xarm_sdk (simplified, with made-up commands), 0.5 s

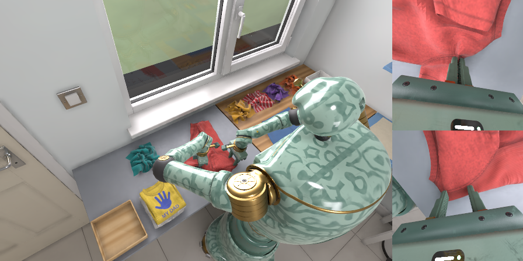R 320 -51 25, 2 8 -100, 99 -16 0, 42. L 398 118 27, -1 1 -100, -92 39 1, 3. Base. Camera -31 490 1049, 49 -37 -79, -55 -83 5
right.set_servo_cartesian([320.2, -51.0, 25.0, 179.9, -4.9, 81.1])
right.set_gripper_position(328)
left.set_servo_cartesian([397.8, 118.2, 26.8, 179.4, 0.2, -113.2])
left.set_gripper_position(27)
base.move(0.0, 0.0, 0.0)

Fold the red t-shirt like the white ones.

right.set_servo_cartesian([319.9, -50.0, 18.5, 179.9, -4.9, 81.1])
left.set_servo_cartesian([397.8, 118.2, 26.7, 179.3, 0.2, -113.1])
left.set_gripper_position(0)
base.move(0.2, 0.0, 0.0)
